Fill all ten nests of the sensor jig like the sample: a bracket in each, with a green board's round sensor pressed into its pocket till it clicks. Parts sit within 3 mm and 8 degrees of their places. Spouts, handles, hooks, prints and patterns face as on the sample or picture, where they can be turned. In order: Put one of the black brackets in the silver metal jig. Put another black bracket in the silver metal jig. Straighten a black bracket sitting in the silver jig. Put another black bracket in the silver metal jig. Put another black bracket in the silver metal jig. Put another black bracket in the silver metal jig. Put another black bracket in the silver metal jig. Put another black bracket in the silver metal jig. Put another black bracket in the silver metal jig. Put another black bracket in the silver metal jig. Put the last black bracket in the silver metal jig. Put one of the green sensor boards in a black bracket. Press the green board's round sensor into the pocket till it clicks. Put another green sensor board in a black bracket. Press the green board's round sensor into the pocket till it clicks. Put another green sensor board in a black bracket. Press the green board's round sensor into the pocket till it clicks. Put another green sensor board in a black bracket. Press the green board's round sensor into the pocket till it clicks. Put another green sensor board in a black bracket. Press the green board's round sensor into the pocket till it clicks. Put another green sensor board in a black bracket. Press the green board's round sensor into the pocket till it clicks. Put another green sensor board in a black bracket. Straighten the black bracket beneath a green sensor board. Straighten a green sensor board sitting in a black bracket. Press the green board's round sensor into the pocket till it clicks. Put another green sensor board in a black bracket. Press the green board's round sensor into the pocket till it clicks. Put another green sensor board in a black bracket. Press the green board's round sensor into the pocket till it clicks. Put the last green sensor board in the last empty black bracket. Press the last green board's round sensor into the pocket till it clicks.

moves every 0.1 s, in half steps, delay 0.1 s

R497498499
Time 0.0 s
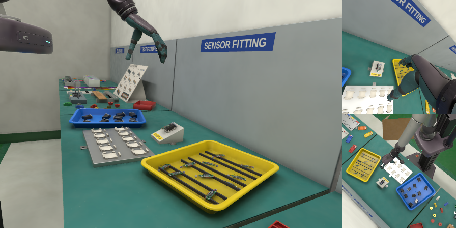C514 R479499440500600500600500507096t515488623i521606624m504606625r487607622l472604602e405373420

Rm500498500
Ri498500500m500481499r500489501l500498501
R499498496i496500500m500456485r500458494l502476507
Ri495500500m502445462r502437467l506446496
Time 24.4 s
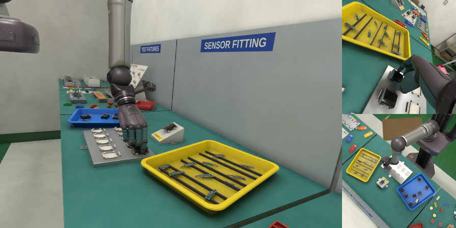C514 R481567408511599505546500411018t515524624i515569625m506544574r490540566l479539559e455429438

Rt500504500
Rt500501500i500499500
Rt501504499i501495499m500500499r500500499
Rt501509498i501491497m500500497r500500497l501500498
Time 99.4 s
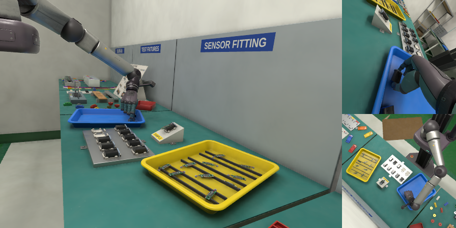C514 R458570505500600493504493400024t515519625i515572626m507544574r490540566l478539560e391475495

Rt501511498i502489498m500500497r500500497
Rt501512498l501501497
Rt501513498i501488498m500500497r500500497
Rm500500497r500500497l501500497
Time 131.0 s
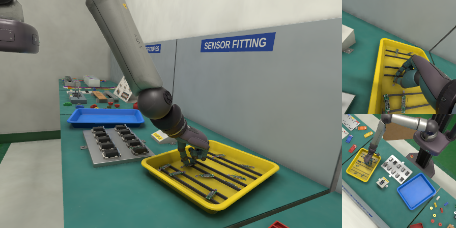C514 R519569395502597526594489533000t515538625i516555626m507544574r490540566l478539560e450446365

Rt500503499i500497500
Rt500507498i500495498m500500499r500500499l501500499
Rt501512496i501491496m500500497r500500497l501500497
Rt501513495i502489495
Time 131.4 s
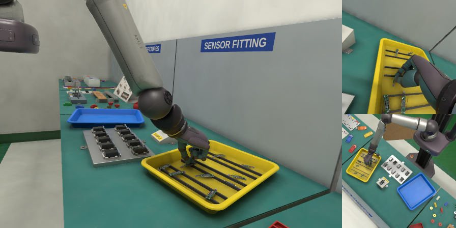C514 R519569395502597526594489533000t515540625i516553626m507544573r490540565l479539559e450447365

Rm500500497r500500497l501500497
Rm500500497r500500497l501501497
Rm500500497
R496498500m500500497r500500497l500500498
R496492500m500500497r500500497l500500498
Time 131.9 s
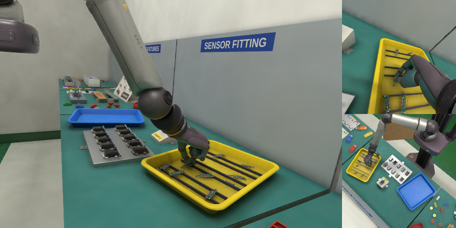C514 R519569395502597526594489533000t515540624i516554626m507544568r490540561l479540554e450447365

R496482500
R497470499t501509497i501492497m500500497r500501498l500501498
R498468501t501506498i501495498m500501498l500501499
R498478501m500501499r499502500l500501500
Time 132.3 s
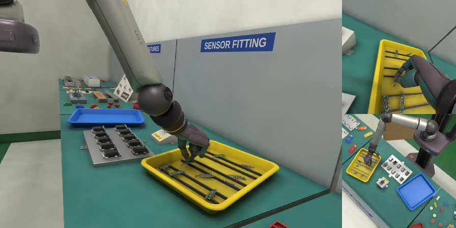C514 R519566395502597526594489533000t514541624i516554626m507544565r491540558l479540552e450444365

Rm500500501
Rl500500501
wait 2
R498478501
R494460502499496498500
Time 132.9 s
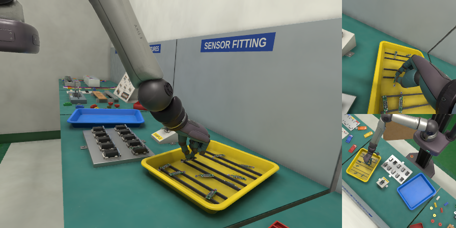C514 R519565395502597526594489533000t514541624i516555626m507544565r490542558l478541553e450442366

R486450507495476493500
R471458515493454486500e496468506
R461472521489434481500e499478509
R455486523486424480500e504492511
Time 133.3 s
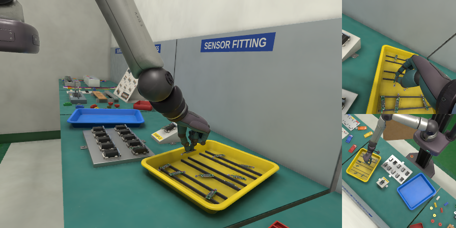C514 R518558396503597524589487544000t514541624i516555626m507544565r490542558l478541553e449436367

R454494526486420480500t502507498i501493498
R452498526485418482500t502508497i501492497
R452498526486418484500t502507498i501493498m500500499r500501499l500501499
R453498524484418485500t501505499i501495498e518496536
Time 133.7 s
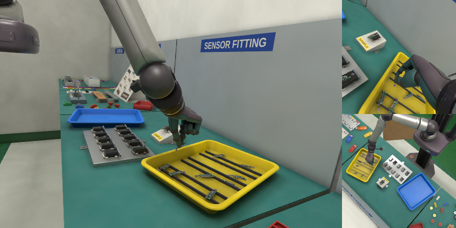C514 R510557399505598517558483579000t514541624i516555626m507544565r490542558l478541553e450435370

R453498524484418485500t501507498i501494498l501500500
R453498524482418487500t501505498i501495498
R454498526483418489500m500500501r500499501
R454500526481418490500t501507498i501494498
